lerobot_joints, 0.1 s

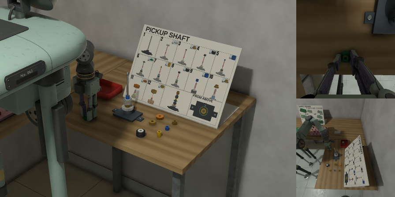R joints -90 95 80 143 79 92 -54, 499 90 21, 0 0 -100, 1 -100 0, 26. Torso joints 572. Base. Camera -683 -969 953, 73 49 -48, 56 -83 1
{"j1.pos": -90.5, "j2.pos": 94.7, "j3.pos": 79.9, "j4.pos": 143.3, "j5.pos": 79.0, "j6.pos": 92.3, "j7.pos": -54.0, "grip.pos": 22, "t1.pos": 572.3, "forward.pos": 0.0, "left.pos": 0.0, "turn_left.pos": 0.0}

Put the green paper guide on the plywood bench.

{"j1.pos": -90.5, "j2.pos": 94.9, "j3.pos": 79.3, "j4.pos": 143.1, "j5.pos": 78.3, "j6.pos": 92.5, "j7.pos": -53.9, "grip.pos": 22, "t1.pos": 572.4, "forward.pos": 0.0, "left.pos": 0.0, "turn_left.pos": 0.0}
